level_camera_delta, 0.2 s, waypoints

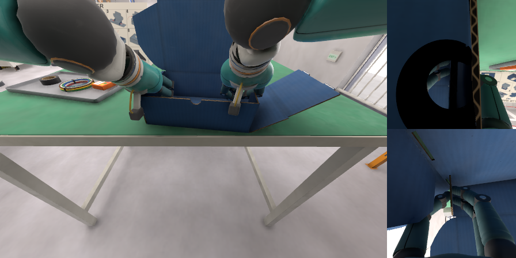R 124 152 325, 25 70 67, -94 -1 35, 0, tips 0 -7 146, 12 6 146, -12 7 146. L -96 155 346, 10 62 78, -99 -1 14, 6, tips 0 13 144, 12 -11 145, -12 -9 144. Base. Head 0 40. Camera 195, 0 64 77, 100 0 0

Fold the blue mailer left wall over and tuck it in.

R500503501499500500500t500520490i500475484m500488495 L504513499501500499494t500496499i500500499m500501500 B500500500 E501500
